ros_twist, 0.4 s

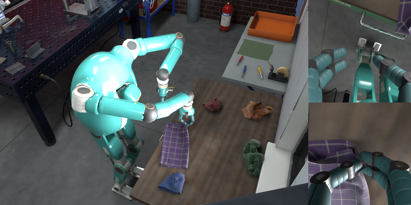R 435 131 817, 1 0 -100, 94 35 1, 0, tips 0 -4 141, 12 8 145, -12 7 145. L 254 195 870, 0 0 -100, 26 -97 -1, 43, tips 0 31 146, 12 -29 147, -12 -29 147. Base. Camera 769 -917 2078, -33 63 -70, 90 43 -4

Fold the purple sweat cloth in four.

right_twist: {linear: {x: -0.031, y: -0.018, z: 0.045}, angular: {x: 0.00, y: 0.00, z: 0.00}}
right_gripper: {position: 0.000}
right_thumb: {thumb_x: 0.000, thumb_y: 0.000, thumb_z: 0.000}
right_index: {index_x: 0.000, index_y: 0.000, index_z: 0.000}
right_middle: {middle_x: 0.000, middle_y: 0.000, middle_z: 0.000}
left_twist: {linear: {x: 0.000, y: 0.000, z: 0.000}, angular: {x: 0.00, y: 0.00, z: 0.00}}
left_gripper: {position: 0.043}
left_thumb: {thumb_x: 0.000, thumb_y: 0.000, thumb_z: 0.000}
left_index: {index_x: 0.000, index_y: 0.000, index_z: 0.000}
left_middle: {middle_x: 0.000, middle_y: 0.000, middle_z: 0.000}
cmd_vel: {linear: {x: 0.000, y: 0.000}, angular: {z: 0.000}}
